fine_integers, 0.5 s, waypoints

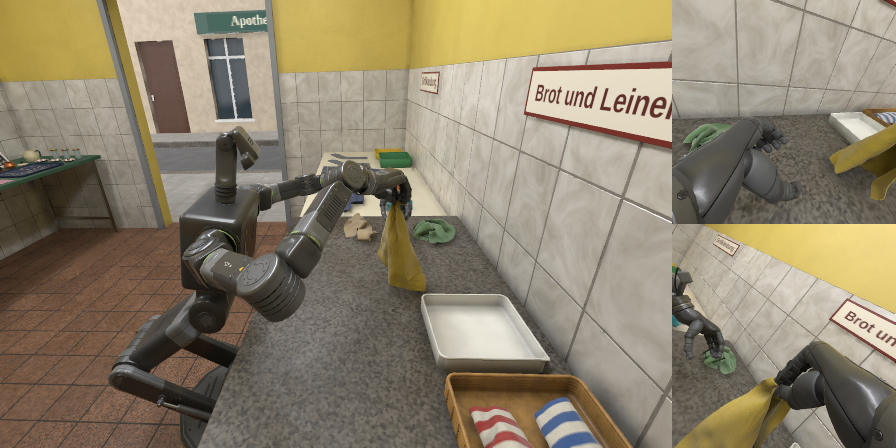R 566 -106 287, 47 34 -82, 66 48 57, 0, tips 13 39 125, 22 49 125, 5 50 126, -12 47 122, -28 49 109. L 617 129 135, 2 -75 -66, -99 7 -12, 60, tips 15 -9 125, 21 -84 126, 4 -84 126, -13 -85 121, -28 -87 109. Base. Camera 381 -968 604, 1 91 -41, 100 -3 -3
56614,-10558,28704,12548,24573,7740,0,1318,3905,12462,2198,4875,12518,531,4997,12599,-1240,4694,12171,-2803,4935,10936,61716,12927,13518,16263,-18477,8632,5965,1496,-949,12462,2106,-8431,12567,385,-8398,12554,-1290,-8466,12121,-2784,-8724,10937,0,0,0

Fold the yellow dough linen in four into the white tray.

54662,-10599,28273,12454,24651,7757,7,1944,7586,10564,1886,2792,11481,503,3888,12019,-1239,4764,12169,-2785,4959,10934,61720,12762,13134,16171,-18528,8587,5980,1500,-940,12462,2102,-8450,12567,388,-8417,12557,-1287,-8486,12123,-2757,-8677,10938,1,-9,1
